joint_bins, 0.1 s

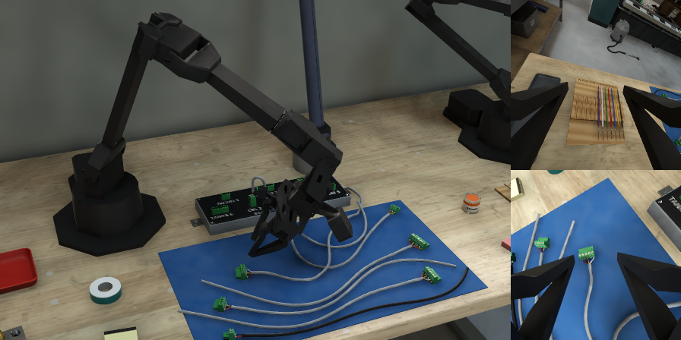R joints 51 22 99 -12 91 -8, 294 -252 55, -17 -54 -82, -90 43 -10, 51. L joints -45 -56 153 55 61 123, 282 487 193, 81 -20 -55, -3 -95 31, 66. Camera 1178 -603 785, -80 31 -52, 36 93 1

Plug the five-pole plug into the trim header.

128 132 127 123 129 119 198 128 128 128 128 128 128 255
